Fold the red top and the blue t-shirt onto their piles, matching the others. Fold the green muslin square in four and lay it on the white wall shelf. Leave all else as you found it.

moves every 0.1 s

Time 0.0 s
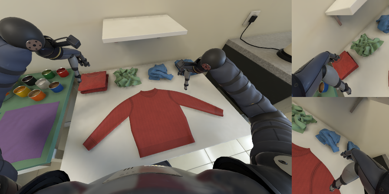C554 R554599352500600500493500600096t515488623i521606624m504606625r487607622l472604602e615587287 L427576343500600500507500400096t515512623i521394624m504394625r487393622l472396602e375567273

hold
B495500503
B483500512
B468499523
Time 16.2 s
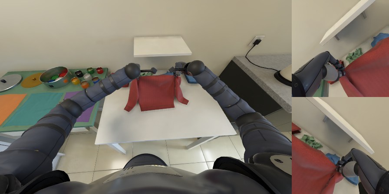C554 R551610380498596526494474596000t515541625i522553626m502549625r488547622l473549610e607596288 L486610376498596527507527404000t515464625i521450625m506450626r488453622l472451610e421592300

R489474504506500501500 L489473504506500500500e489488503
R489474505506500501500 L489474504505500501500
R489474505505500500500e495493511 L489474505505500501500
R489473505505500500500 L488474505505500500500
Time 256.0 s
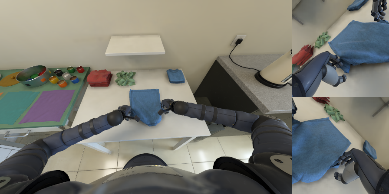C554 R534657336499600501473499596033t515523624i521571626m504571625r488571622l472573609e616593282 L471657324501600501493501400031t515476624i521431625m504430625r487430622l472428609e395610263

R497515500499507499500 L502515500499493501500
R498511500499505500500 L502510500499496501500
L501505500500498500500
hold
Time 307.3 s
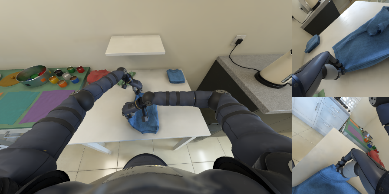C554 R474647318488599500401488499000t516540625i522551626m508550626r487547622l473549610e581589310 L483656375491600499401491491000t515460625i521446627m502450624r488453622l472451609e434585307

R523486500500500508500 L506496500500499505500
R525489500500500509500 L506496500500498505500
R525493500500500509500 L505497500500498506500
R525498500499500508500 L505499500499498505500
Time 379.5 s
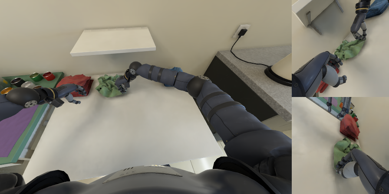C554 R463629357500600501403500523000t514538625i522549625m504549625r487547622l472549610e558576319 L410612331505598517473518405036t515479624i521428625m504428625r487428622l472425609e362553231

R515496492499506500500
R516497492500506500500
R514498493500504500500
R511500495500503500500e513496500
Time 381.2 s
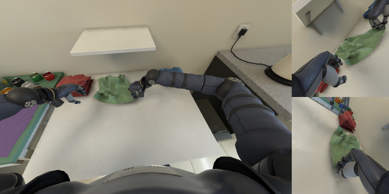C554 R486628343500600500408500540000t514538625i522549625m504549625r487547622l472549610e585575314 L410612331505598517473518405036t515479624i521428625m504428625r487428622l472425609e362553231

R523500485500504500500
R523500485500503500500
R523500485499503500500
R524500485499504500500
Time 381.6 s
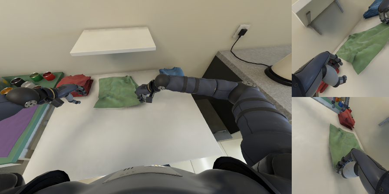C554 R495628338500600501410499545000t514538625i522549625m504549625r487547622l472549610e596576308 L410612331505598517473518405036t515479624i521428625m504428625r487428622l472425609e362553231

R524500485500504500500e522496487
R522500485500503500500
R520500487500503499500
R516501490
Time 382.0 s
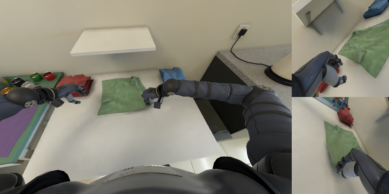C554 R505628331500600501413500550000t514538625i522549625m504549625r487547622l472549610e605575303 L409612331505598517473518405036t515479624i521428625m504428625r487428622l472425609e362553231

R511500494499502500500
R505500497
hold
hold
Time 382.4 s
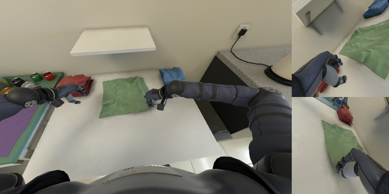C554 R508628329500600500414500551000t514538625i522549625m504549625r487547622l472549610e608574301 L410612331505598517473518405036t515479624i521428625m504428625r487428622l472425609e362553231

hold
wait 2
L505502498499502500500t500499500l500501500
L510504496499504501500t500495500i500502500m500501500
L516506493499507501500t500499500i500501500
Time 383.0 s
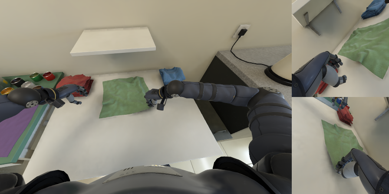C554 R508628329500600500414500551000t514538625i522549625m504549625r487547622l472549610e608574301 L412613330505599516470517406035t515477624i521428625m504428625r487428622l472426609e362554231

L520508490498510501500t500497500i500501500
L523510489497512502500t500502500
L523511489497513502500
L522511489498513502500
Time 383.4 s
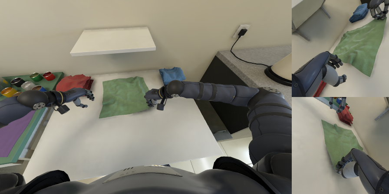C554 R508628329500600500414500551000t514538625i522549625m504549625r487547622l472549610e608574301 L421617325505599512454513412033t515477624i521429625m504429625r487428622l472426609e362557234

L521511490498513501500
L520511491497513501500
L518511493497513502500
L516512493497513502500
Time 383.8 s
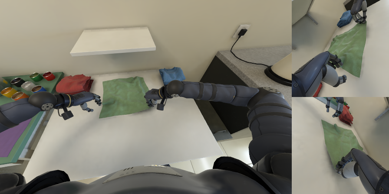C554 R508628329500600500414500551000t514538625i522549625m504549625r487547622l472549610e608574301 L429622321504600507438508422034t515478624i521429625m504429625r487428622l472426609e363561238

L514512494498513501500
L512511495498513501500
L510511496497513502500
L508511496498510502500
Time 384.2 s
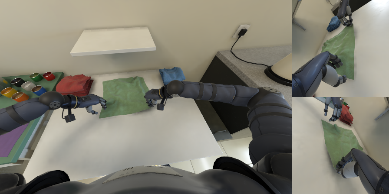C554 R508628329500600500414500551000t514538625i522549625m504549625r487547622l472549610e608574301 L434626319503600504425505434034t515478624i521429625m504429625r487428622l472426609e364565243

L507512497499506501500
L506512497
L505512497
L504511498
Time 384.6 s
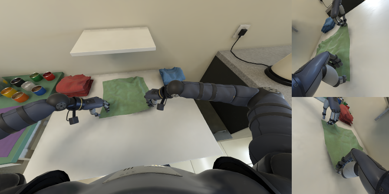C554 R508628329500600500414500551000t514538625i522549625m504549625r487547622l472549610e608574301 L437631318502600502420503440034t515478624i521429625m504429625r487428622l472426609e365568245

L503510499
L501508500
L500506500e500498502
hold
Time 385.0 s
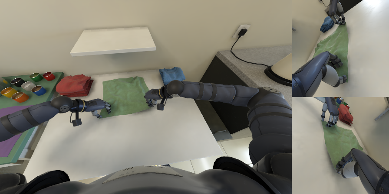C554 R508628329500600500414500551000t514538625i522549625m504549625r487547622l472549610e608574301 L438635317502600502420503440034t515478624i521429625m504429625r487428622l472426609e365569246

hold
hold
R500500500
Lt500497500i500503500m500504500r500505500l500504500
L500502500t500496500i500504500m500505500l500505500
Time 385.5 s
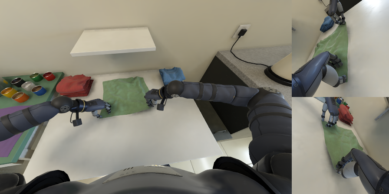C554 R508628329500600500414500551000t514538625i522549625m504549625r487547622l472549610e608575301 L438636317502600502420502440033t515477624i521429625m504429625r487429622l472427609e365569246

L501502500m500505500r500505500l500505500
L502502501i500504500m500505500r500506500l500505500
Lt500496500i500504500m500505500r500505500l500506500
L502502502m500505500r500506500l500506500
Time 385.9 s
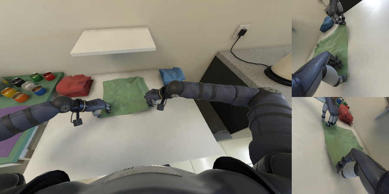C554 R508628329500600500414500551000t514538625i522549625m504549625r487547622l472549610e608575301 L438636318502600502420502440026t514476624i521435625m504436625r487436622l472434609e365569247

Lt501495500i500504500m500505500r500506500l501506500
L501503501t501495500i500504500m500505500r500506500l501506500
L501503501t501494500i500504500m500505500r500506500l500506500
L502503501t500494500i500504500m500505500r500506500l500506500
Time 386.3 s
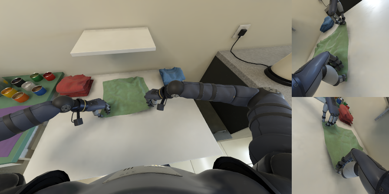C554 R508628329500600500414500551000t514538625i522549625m504549625r487547622l472549610e608575301 L439635318501600502420502440019t515474625i521439625m504442625r487443622l473441609e365570247

L502503502t500493500i500504500m500505500r500506500l500506500
L502503502t500492500i500504501m500505500r500506500l500506500
L502503501t501491499i500504500m500505500r500506500l500506500
L502503501t501490499i500505500m500505500
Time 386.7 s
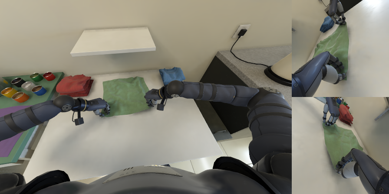C554 R508628329500600500414500551000t514538625i522549625m504549625r487547622l472549610e608575301 L439635319501600502420502440009t514469625i521444626m504448626r487450622l472449610e366570248

Lt501491499i500507499m500506500
L501503501t501492500
Lt500492499i500505499
Lt500492499i500504499
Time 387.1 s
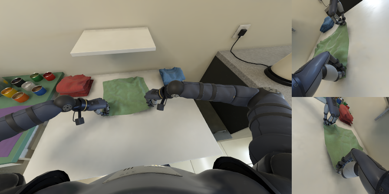C554 R508628329500600500414500551000t514538625i522549625m504549625r487547622l472549610e608575301 L440635319502600502420502440000t515463625i521450625m504454626r487453622l472451610e366571249

Lt500491499
hold
Lt501491499i499501500
L500503500t501491497i499502500m500502499
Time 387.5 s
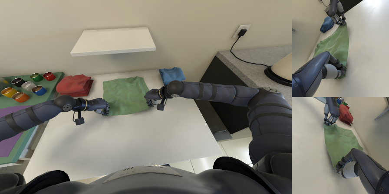C554 R508628329500600500414500551000t514538625i522549625m504549625r487547622l472549610e608575301 L440635319502600502420502440000t514461626i522451625m504453626r487453622l472451610e366571249

L499499500500499500500t502486495i499506498m501503498
L499494499499499500500t502485495i499507497
L499489498499499501500
L500487497500498501500m500503498
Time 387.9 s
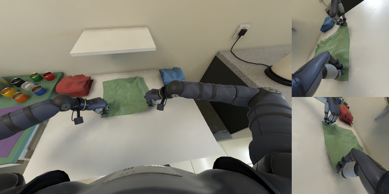C554 R508628329500600500414500551000t514538625i522549625m504549625r487547622l472549610e608574300 L440633318501600501421501439000t514458625i521450625m504453626r487453622l472451610e366569248

L500488498500498501500
L499489499t501488496
L499493499499499500500t501499499i500501500m500497500r500496500l500496500
Li500501500
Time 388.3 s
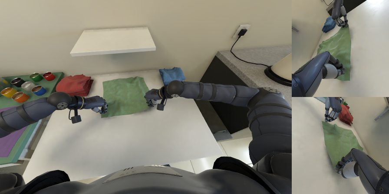C554 R508628329500600500414500551000t514538625i522549625m504549625r487547622l472549610e608574301 L439629317500600500422500437000t514458625i521449626m504452626r487452622l472450610e365568247

hold
L500500500t501497499m500500499r500499500
Lt501496499
hold
Lt501495499i500502499
hold
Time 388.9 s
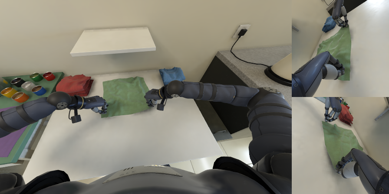C554 R508628329500600500414500551000t514538625i522549625m504549625r487547622l472549610e608574301 L439629317500600500422500437000t514458625i521449626m504450625r487449622l472447610e365568247

hold
hold
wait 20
L501500500500503500500t501497499i499502499m500499500r500499500l500499500
L503500500500505500500t501505500i500495501m500493501r500492500l499493500
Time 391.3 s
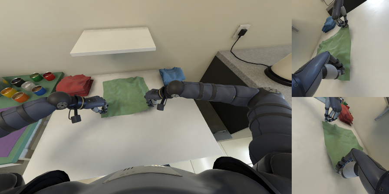C554 R508628329500600500414500551000t514538625i522549625m504549625r487547622l472549610e608575301 L439629317500600500421500438000t514458625i521448626m504449625r487449622l472447610e365568247

L503501500500506500500t500515500i500486501m500482502r500484500l499487500
L503502499500506500500t501518500i500486500m500480501r500481500l500484500
L502502499500506500500t500516499i500485499m500486499
L502503500500506500500l501491500
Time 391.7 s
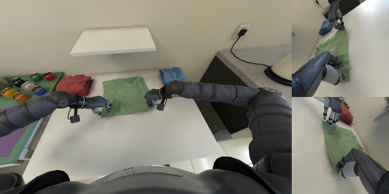C554 R508628329500600500414500551000t514538625i522549625m504549625r487547622l472549610e608574301 L441629317500600500416500445027t515474625i521434626m504430626r487430622l472431610e366569248

L502503500500506500500
L502504500500506500500
L501504500500506500500
L501504499500506500500
